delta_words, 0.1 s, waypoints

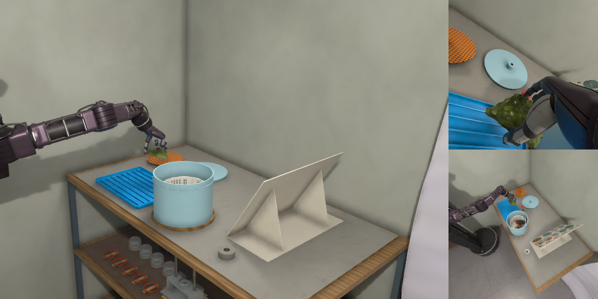R -255 662 1765, -4 100 -1, 93 5 36, 47, tips 13 -2 105, 13 79 106, 6 37 57, -8 35 50, -18 34 45. Base. Camera 835, 1 34 94, 100 -4 0

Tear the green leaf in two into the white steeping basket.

R right 17 up 19 near 20 cw 3 tipleft 1 close 15t500505501i499494500m500500500r500499501l500500500 B500501500
